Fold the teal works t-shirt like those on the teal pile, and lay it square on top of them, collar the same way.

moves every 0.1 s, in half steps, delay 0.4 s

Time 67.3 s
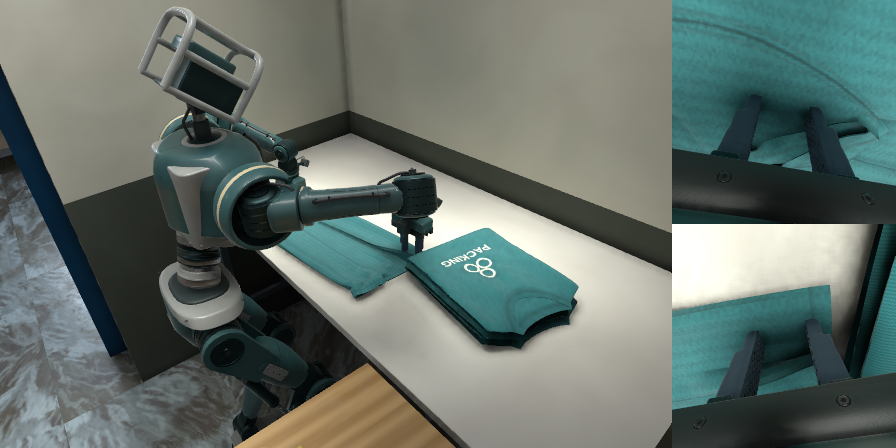C533 R534712525500600500567500426039e526626457 L444710597500600500567500426040e381634633

R482500484 L489500462e518498502
R482500484 L489500462
R482500484 L488500464
R482500484 L488500466
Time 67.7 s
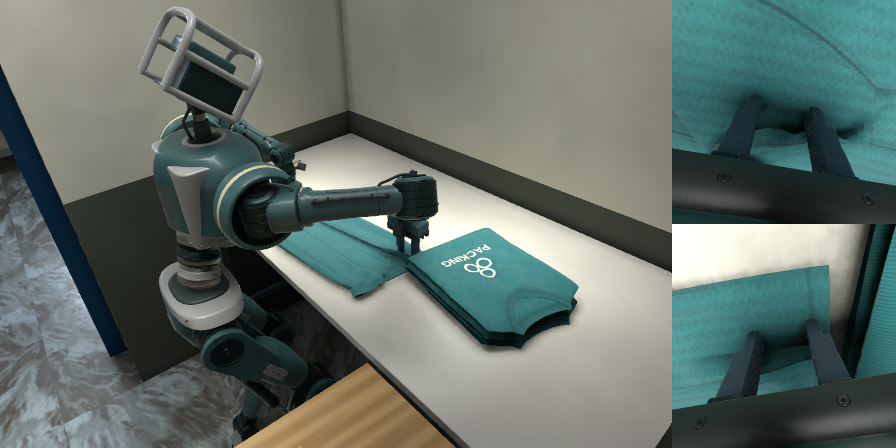C533 R531712522500600500567500426039e526625454 L442710590500600500567500426040e384635633

R482500484e498492492 L489500469
R484500485 L491500473
R483500486499500502500 L491500477
R483502486 L492500483
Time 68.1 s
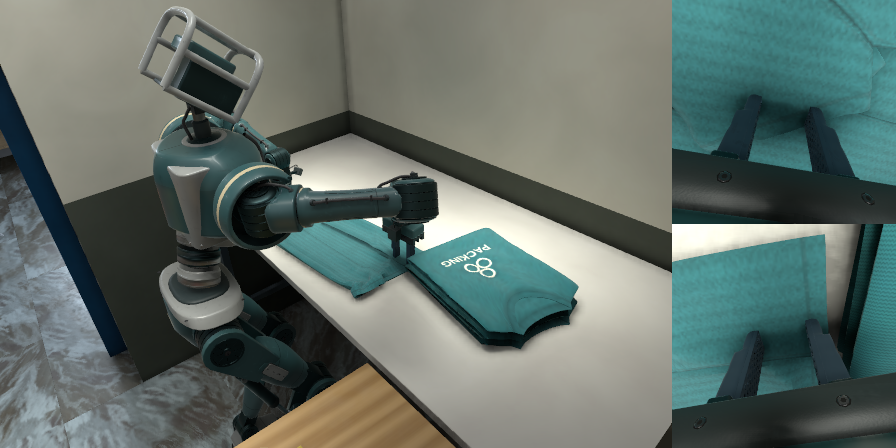C533 R527712519500600500567500426039e525624451 L439710581500600500567500426040e388636633

R484498488 L493498488
R485490490 L492490495495500504500
R483478494 L491480499493500507500
R481460500 L491464506492500509500
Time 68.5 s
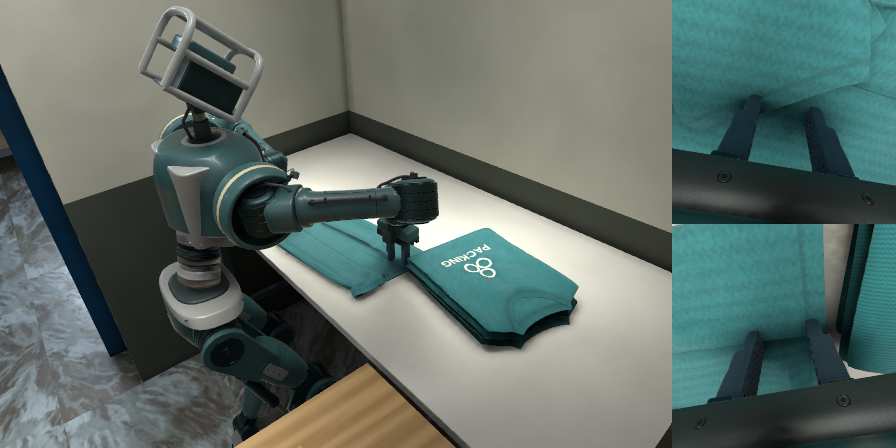C533 R523712516500600500567500426039e525623448 L437710576500600500567500426040e392637632

R479448503 L489452510492500509500
R476440504 L487444513492500509500
R478440505 L486446515492500509500
R486462503 L492466509494500506500
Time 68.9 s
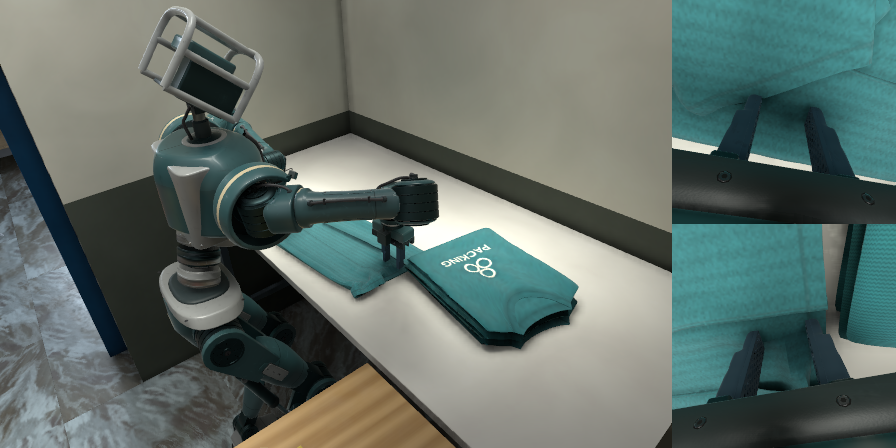C533 R520711513500600500567500426039e524622446 L435709574498600498567500426040e391637632

L498488503
hold
hold
L501502529503500499500
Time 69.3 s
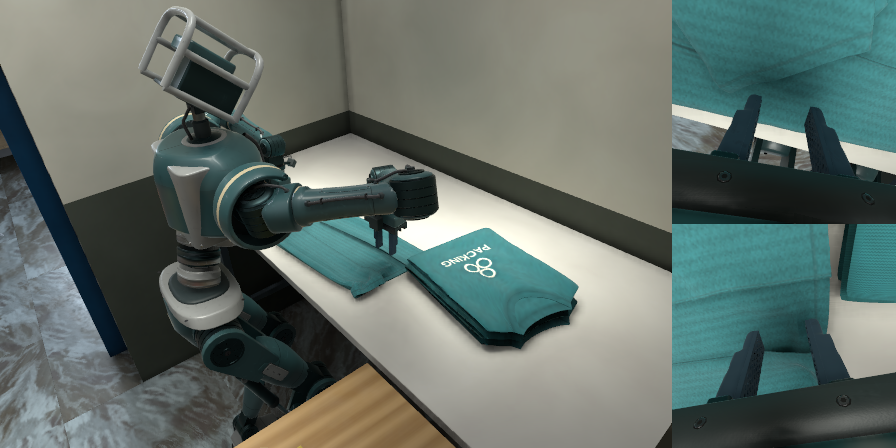C533 R515699514500600500567500426039e523617444 L433698576491599492567500426040e384631633

L502502556504500498500
L504500569502498497500
L504500569503500495500
L505502567505500496500
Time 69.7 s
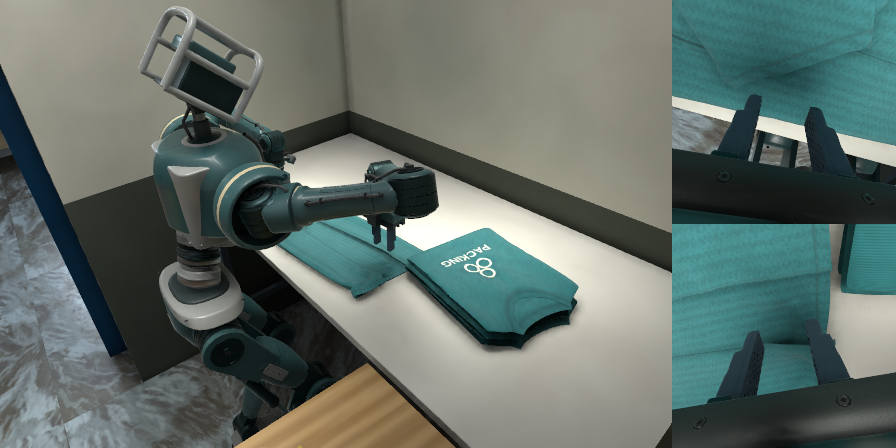C533 R514696514500600500567500426039e523616444 L432695577490599490567500426040e383630633

L505502567504500498503
L504500569504500498500
L502500568505500496500
L502502568505500496500
